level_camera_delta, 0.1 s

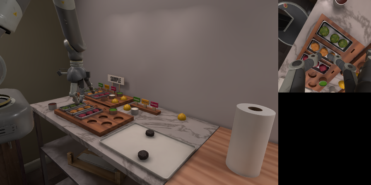R -304 307 884, 0 100 0, 12 0 99, 16, tips 0 -21 176, 30 124 157, 0 18 178, -30 125 157. Base. Camera 392, 1 28 96, 100 -3 0

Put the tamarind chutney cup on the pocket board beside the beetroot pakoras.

R475495509498515498527t500484500i500501500m500516500r500501500 B500500500
